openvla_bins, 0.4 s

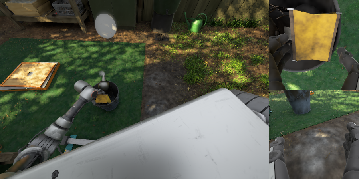R 383 216 811, -86 -28 43, 48 -73 48, 126, tips 0 -75 145, 23 74 147, 0 74 147, -23 74 147. L -312 79 792, 8 40 91, -3 92 -40, 101, tips 0 60 144, 23 -59 145, 0 -59 145, -23 -59 145. Camera 996, 0 -52 -85

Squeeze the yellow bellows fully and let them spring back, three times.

128 128 128 128 128 128 255 128 128 128 128 128 128 128 128 128 128 128 128 128 128 128 128 128 128 174 128 119 129 128 136 129 128 136 129 128 136 129
